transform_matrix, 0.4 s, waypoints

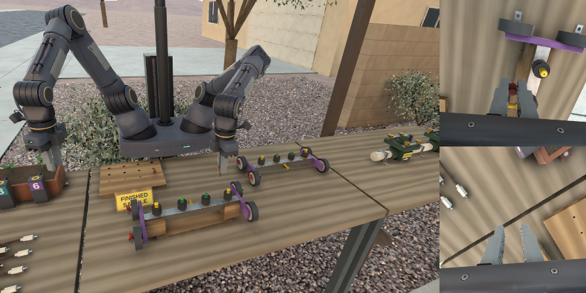R 395 -421 195, 0 0 -100, -88 48 0, 22. L 530 89 172, 0 0 -100, 100 9 0, 11. Base. Camera 1186 -211 641, -81 35 -47, 37 93 6
right matrix: -0.479 -0.878 -0.001 0.395 -0.878 0.479 0.002 -0.421 -0.001 0.001 -1.000 0.195; gripper: 0.022
left matrix: -0.094 0.996 -0.003 0.530 0.996 0.094 -0.003 0.089 -0.003 -0.004 -1.000 0.172; gripper: 0.011
base: 0.000 0.000 0.000

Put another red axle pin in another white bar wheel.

right matrix: -0.479 -0.878 -0.001 0.395 -0.878 0.479 0.002 -0.421 -0.001 0.002 -1.000 0.195
left matrix: -0.005 1.000 -0.001 0.628 1.000 0.005 -0.002 0.176 -0.002 -0.001 -1.000 0.134; gripper: 0.007
